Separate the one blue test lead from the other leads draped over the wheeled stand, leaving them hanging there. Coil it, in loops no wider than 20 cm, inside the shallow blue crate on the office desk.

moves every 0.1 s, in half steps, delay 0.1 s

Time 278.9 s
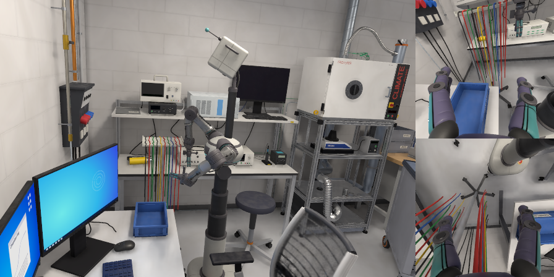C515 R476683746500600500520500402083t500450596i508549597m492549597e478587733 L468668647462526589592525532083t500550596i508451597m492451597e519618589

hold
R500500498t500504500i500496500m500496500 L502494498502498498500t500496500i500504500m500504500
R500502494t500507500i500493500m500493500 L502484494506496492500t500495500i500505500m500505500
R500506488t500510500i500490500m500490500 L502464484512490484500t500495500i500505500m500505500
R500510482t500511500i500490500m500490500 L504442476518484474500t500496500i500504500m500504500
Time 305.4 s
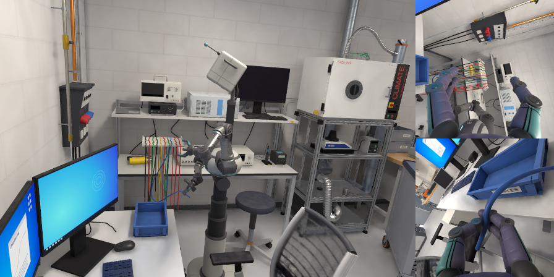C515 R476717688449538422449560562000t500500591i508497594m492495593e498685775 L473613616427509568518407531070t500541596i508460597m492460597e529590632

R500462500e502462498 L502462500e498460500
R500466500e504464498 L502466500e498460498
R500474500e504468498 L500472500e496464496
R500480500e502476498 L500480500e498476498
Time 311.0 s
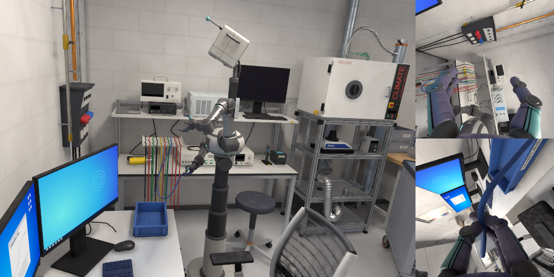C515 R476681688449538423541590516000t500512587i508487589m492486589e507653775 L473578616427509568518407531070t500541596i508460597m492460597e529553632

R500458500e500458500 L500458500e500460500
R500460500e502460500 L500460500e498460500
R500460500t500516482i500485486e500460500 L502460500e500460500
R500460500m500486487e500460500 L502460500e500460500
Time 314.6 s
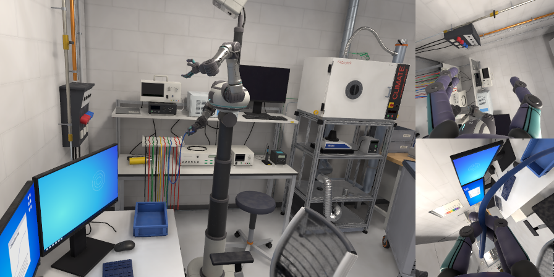C515 R476613688449538423541590516000t500513586i508487589m492485588e508583775 L473510616427509568518407531070t500541596i508460597m492460597e528483631

R496490496 L502504502504502496500
R492478490498498500500 L502512502508502494500
R486462480 L500524502514504488500
R480444470498496502500 L500536504518506482500
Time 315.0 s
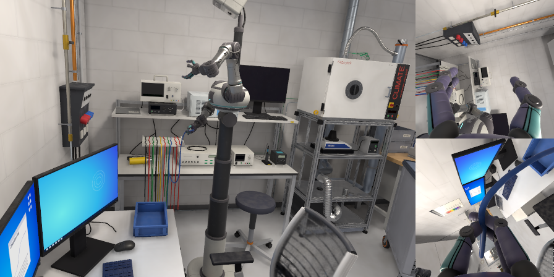C515 R474608686450537422541590516000t500513586i508487589m492485588e504583774 L473513616429508570513404525070t500541596i508460597m492460597e527484630

R472426458496494504500 L500550506526510478500
R466412452496494502500 L502562508532510472500
R466402448496494500500 L502566508534512470500e464524466
R470400450492494498500 L502568508534512470500
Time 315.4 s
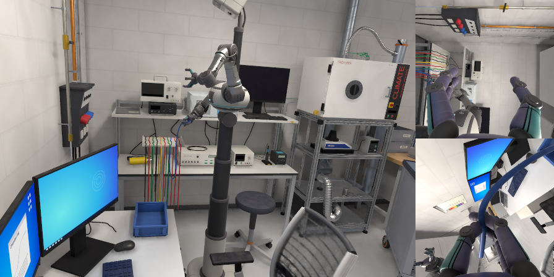C515 R467590676453534419540591515000t500513587i508487589m492485588e489580766 L473525618436505577495400502070t500541596i508460597m492460597e521488623

R476396456488494488500 L502568508534512468500e476534450
R484392464484494476500 L502568510534512468500e484538446
R494390472478494462500 L502566514534512470500e486542448
R502386478472494450500t500515485 L500564518532512470500e484544454
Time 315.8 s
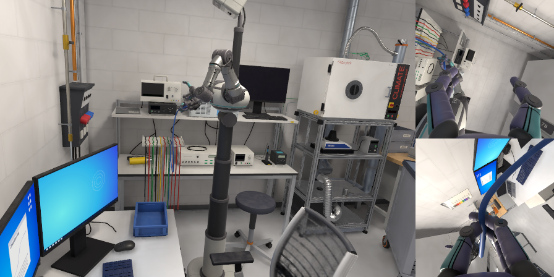C515 R463569668460531414551586508000t500513586i508486589m492485588e478574759 L474539620443499582473406480070t500541596i508460597m492460597e517494614

R508384484468494440500 L500560524530514468500e486544458
R512384486466494436500t500515484 L498558530528514470500e480544466
R514384488466492434500e468434486 L496554538526514470500
R512384488466492436500t500515483e470414496 L494552544524516470500
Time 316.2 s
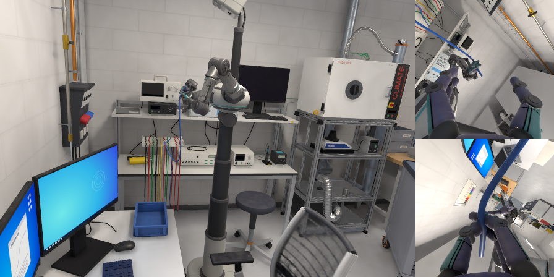C515 R466544664477524405584554493000t500513587i508486589m492485588e469564752 L473552626450491586450421463070t500541596i508460597m492460597e513504605

R510384490468494444500e478412498 L492548552522518470500
R510384490470494454500i500486487e486416494 L492546556522518470500
R508384490472494466500t500515485e490428490 L492544558522518472500
R506384490472494476500e496432484 L492544558520518472500
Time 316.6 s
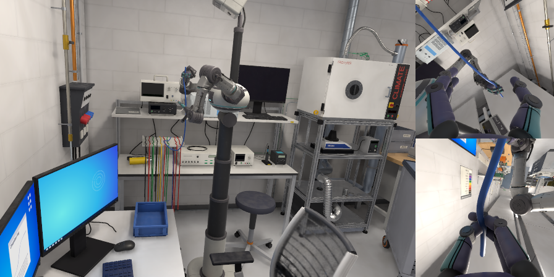C515 R468515661489505401599513490000t500513586i508486588m492485588e464541750 L471564639461485591427445459070t500541596i508460597m492460597e501517606

R504384490474494486500e500432480 L490544558520518472500
R504384492476496494500e504434482 L490544560522518472500
R502382492476498498500t500515483e508434480 L492544560522518472500
R502382492476498498500e510440472 L492544558520518472500
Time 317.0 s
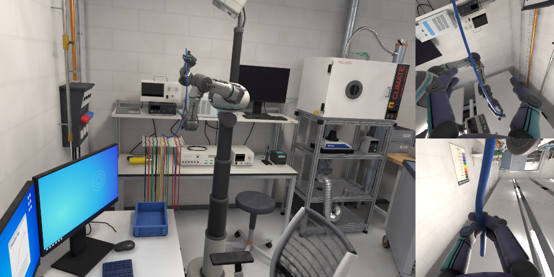C515 R469492659492490401600504492000t500513587i508486588m492486589e464530747 L469573651469478592414466463070t500541596i508460597m492460597e494526609

R504386492476496498500e514442472 L492544558520518472500
R504392492476496498500t500514485e516446470 L492542556518516472500
R502406494480498498500 L494534548516514476500
R502424494484498500500 L496528538514510482500
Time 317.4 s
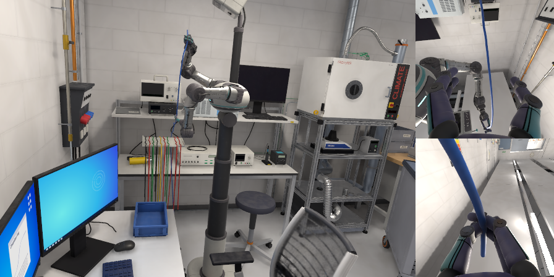C515 R469467657494473404600501494000t500514586i508485588m492486589e467517741 L467582663475470592405490471070t500541596i508460597m492460597e487539617

R502448496490498500500i500487489e514472486 L496520524508508488500
R500470498494500500500e512478498 L498510514504504492500
R500486500 L500504508502502496500
R502496500498500500500t500514486i500487487
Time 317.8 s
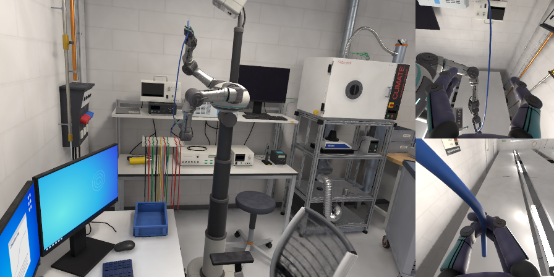C515 R469457657495466406600501494000t500514585i508485589m492486589e470510737 L467586668477466591403500476070t500541596i508460597m492460597e485546621

hold
hold
Rt500514485i500487488
Ri500488489
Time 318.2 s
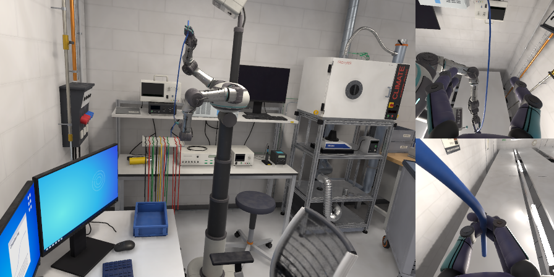C515 R469457657495466406600500494000t500514586i508485588m492486589e470510737 L467586668478466591403500476070t500541596i508460597m492460597e485546621

Rt500515484
hold
Rt500514485
hold
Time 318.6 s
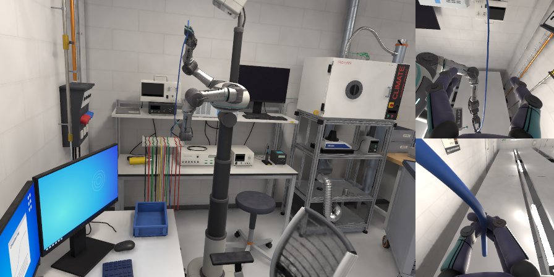C515 R469457657495466406600500494000t500514586i508485588m492486589e470510737 L467586668478466591403500476070t500541596i508460597m492460597e485546621

hold
hold
hold
hold
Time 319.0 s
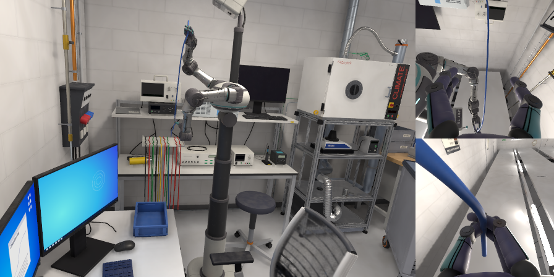C515 R469457657495466406600500494000t500514586i508484588m492485589e470510737 L467586668478466591403500476070t500541596i508460597m492460597e485546621

hold
Rt500514486
hold
hold
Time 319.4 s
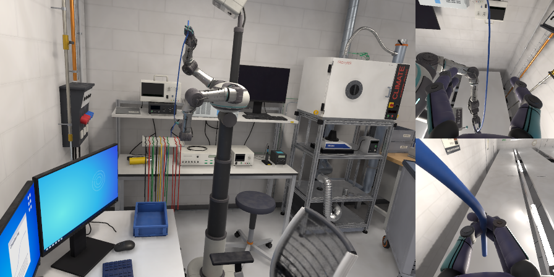C515 R469457657495466406600500494000t500514586i508485588m492486589e470510737 L467586668478466591403500476070t500541596i508460597m492460597e485546621

Rt500514485
Rt500515484
hold
hold
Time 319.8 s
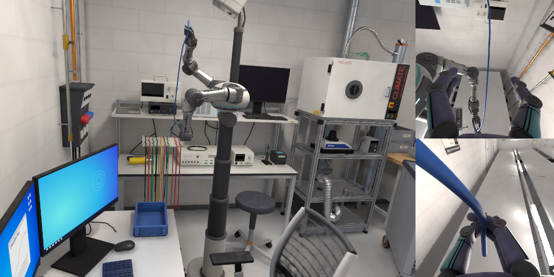C515 R469457657495466406600500494000t500514586i508485588m492486589e470510737 L467586668478466591403500476070t500541596i508460597m492460597e485546621

Rt500514485
hold
hold
hold
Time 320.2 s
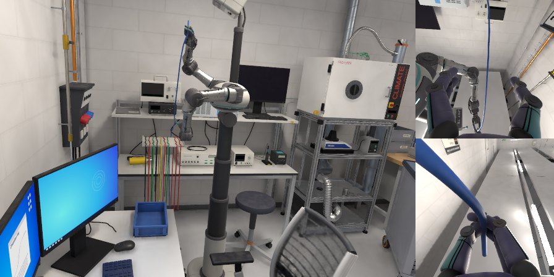C515 R469457657495466406600500494000t500514586i508485588m492486589e470510737 L467586668478466591403500476070t500541596i508460597m492460597e485546621

Rt500514484
hold
hold
Rt500514486
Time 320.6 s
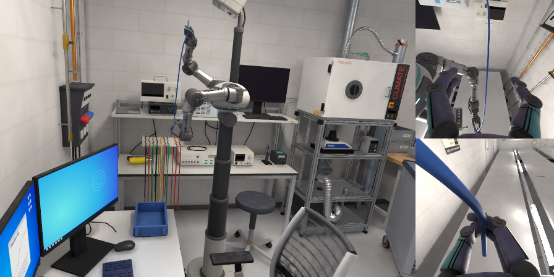C515 R469457657495466406600500494000t500514585i508485588m492486589e470510737 L467586668478466591403500476070t500541596i508460597m492460597e485546621

hold
hold
Rt500514485
hold
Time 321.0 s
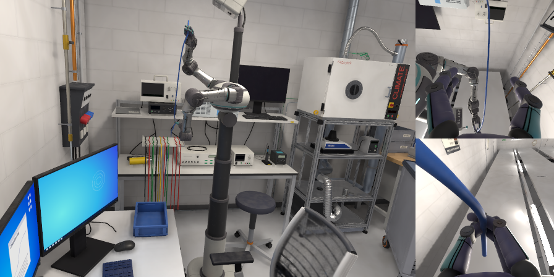C515 R469457657495466406600500494000t500514586i508484588m492485589e470510737 L467586668478466591403500476070t500541596i508460597m492460597e485546621

Rt500515484
hold
Rt500514486
Rt500514485
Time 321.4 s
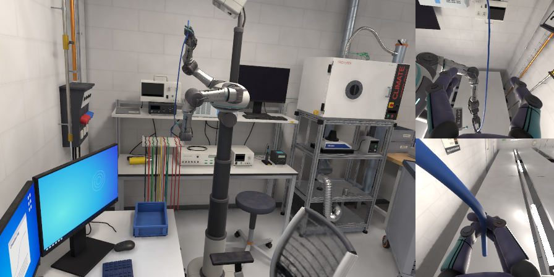C515 R469457657495466406600500494000t500514586i508485588m492486589e470510737 L467586668478466591403500476070t500541596i508460597m492460597e485546621

hold
hold
hold
Rt500515484
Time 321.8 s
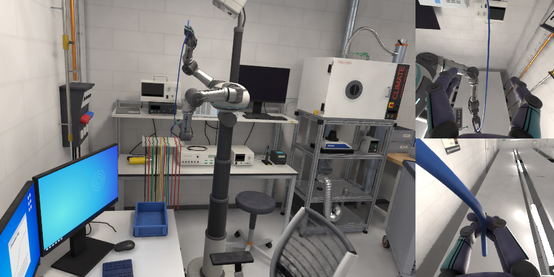C515 R469457657495466406600500494000t500514586i508484587m492485589e470510737 L467586668478466591403500476070t500541596i508460597m492460597e485546621

hold
Rt500514485
hold
hold
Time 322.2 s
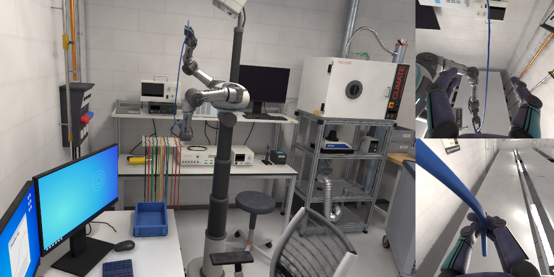C515 R469457657495466406600500494000t500514586i508485588m492486589e470510737 L467586668478466591403500476070t500541596i508460597m492460597e485546621

hold
hold
hold
hold
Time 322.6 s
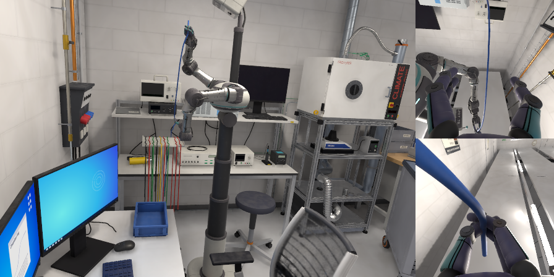C515 R469457657495466406600500494000t500514586i508485588m492486589e470510737 L467586668478466591403500476070t500541596i508460597m492460597e485546621

Rt500514486
hold
hold
Rt500514485
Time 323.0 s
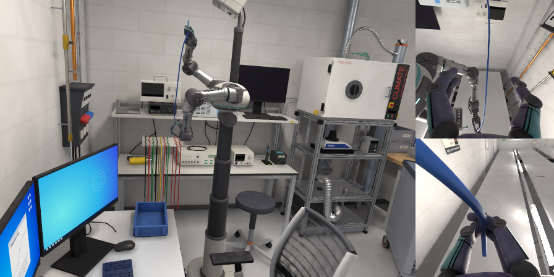C515 R469457657495466406600500494000t500514586i508485588m492486589e470510737 L467586668478466591403500476070t500541596i508460597m492460597e485546621

Rt500514484
Rt500515483
Rt500514484
Rt500514486
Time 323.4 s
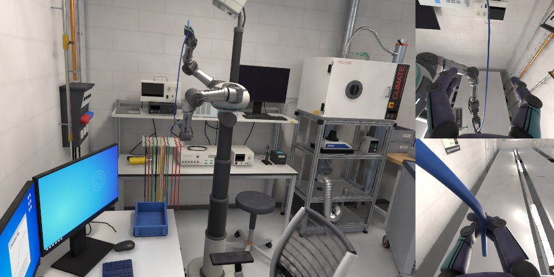C515 R469457657495466406600500494000t500514585i508485588m492486589e470510737 L467586668478466591403500476070t500541596i508460597m492460597e485546621

hold
hold
Rt500514485
Rt500514484
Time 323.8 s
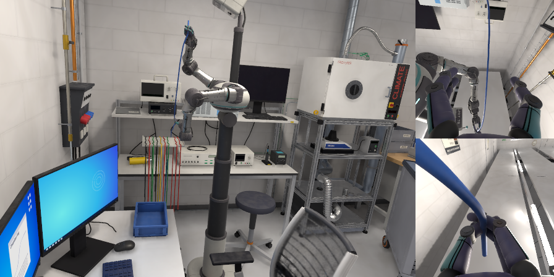C515 R469457657495466406600500494000t500514586i508485588m492486589e470510737 L467586668478466591403500476070t500541596i508460597m492460597e485546621

hold
hold
Rt500514486
Rt500514487
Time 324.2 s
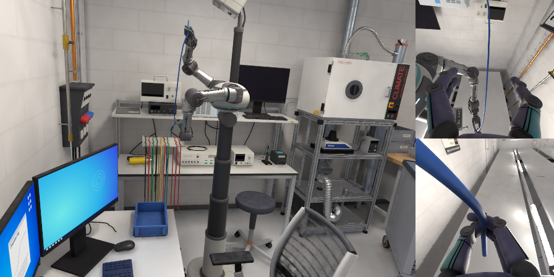C515 R469457657495466406600500494000t500514585i508484588m492486589e470510737 L467586668478466591403500476070t500541596i508460597m492460597e485546621

hold
Rt500514485
Rt500515484
Rt500515483
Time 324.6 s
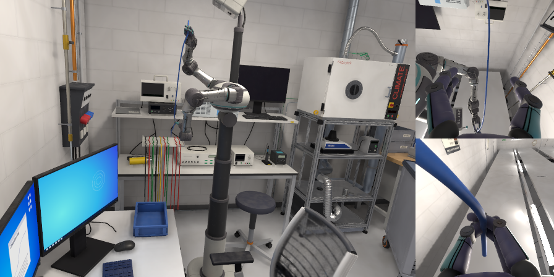C515 R469457657495466406600500494000t500514586i508484588m492485589e470510737 L467586668478466591403500476070t500541596i508460597m492460597e485546621

hold
Rt500514485
hold
hold
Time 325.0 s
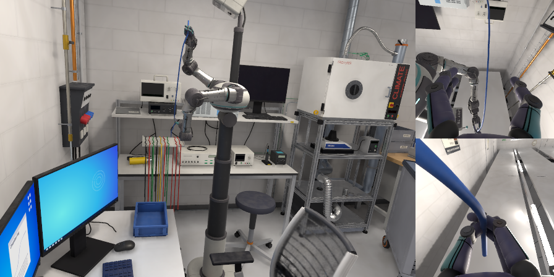C515 R469457657495466406600500494000t500514586i508485588m492486589e470510737 L467586668478466591403500476070t500541596i508460597m492460597e485546621

hold
hold
Rt500515484
hold
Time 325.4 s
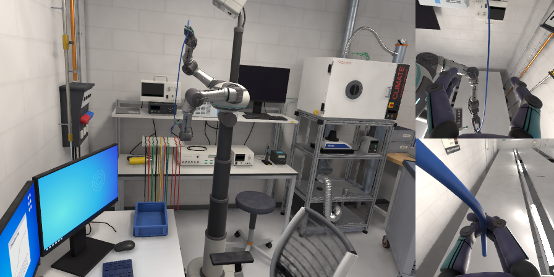C515 R469457657495466406600500494000t500514586i508485588m492486589e470510737 L467586668478466591403500476070t500541596i508460597m492460597e485546621

Rt500514485
hold
L500498502
L498496508
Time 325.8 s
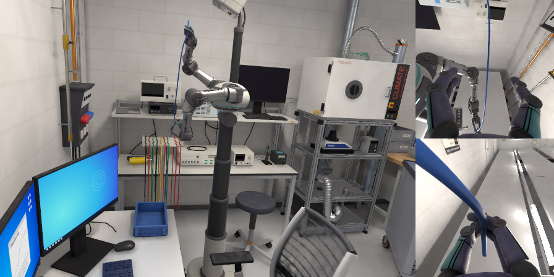C515 R469457657495466406600500494000t500514586i508485588m492486589e470510737 L467586668478466591403500476070t500541596i508460597m492460597e485546621

L496494518
L492490534
L486484548
Rt500514486 L482480564
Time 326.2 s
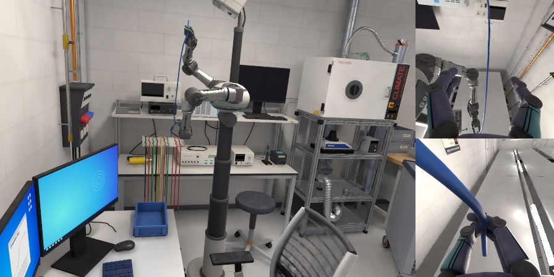C515 R469457656495466406600500494000t500514585i508485588m492486589e470510737 L465584674478466591403500476070t500541596i508460597m492460597e485545623

L480478574e486488544
L478474576e486486550
Rt500514485 L478474578
Rt500514484 L478474580
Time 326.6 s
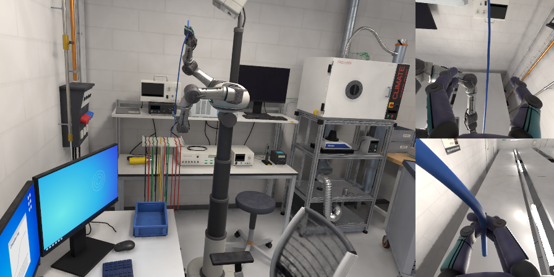C515 R469457657495466406600500494000t500514586i508484588m492486589e470510737 L460579690478466591403500476070t500541596i508460597m492460597e482542632

L478474578
L478474578
Rt500514486 L478476578
Rt500514487 L480476576
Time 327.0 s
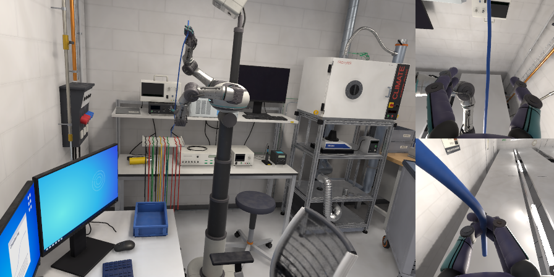C515 R469457657495466406600500494000t500514585i508484587m492486589e470510737 L455573708478466591403500477070t500541596i508460597m492460597e480541641

L482478570
Rt500514485 L484480560e502514530
Rt500515484 L486484544e502516514
Rt500515483 L492490528e502510510
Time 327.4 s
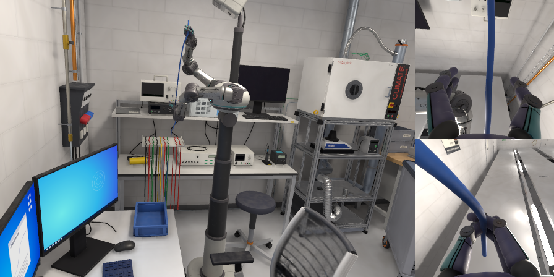C515 R469457657495466406600500494000t500514587i508484587m492485589e470510737 L451569722478466591403500476070t500541596i508460597m492460597e481543650

L496496516e502506506
Rt500514485
Rt500514486
hold
Rt500514485
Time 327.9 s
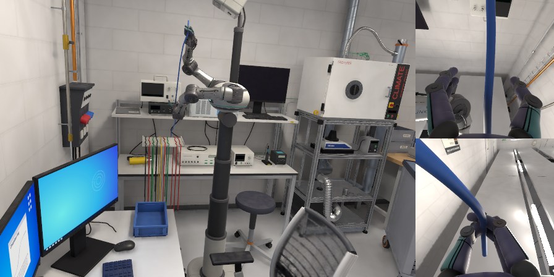C515 R469457657495466406600500494000t500514586i508485588m492486589e470510737 L450568725478466591403500476070t500541596i508460597m492460597e481545651

Rt500514484
Rt500515483
hold
Rt500514486
